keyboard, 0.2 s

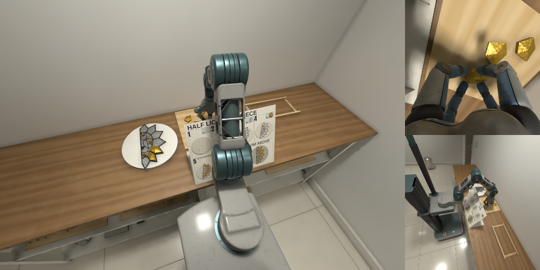R 41 678 639, 0 100 0, 3 0 100, 34, tips 0 -25 157, 27 0 157, 0 27 157, -27 0 157. Base. Camera 741, 0 79 62, 100 0 0

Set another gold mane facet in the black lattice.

> a17 r4 s14 q8 x15
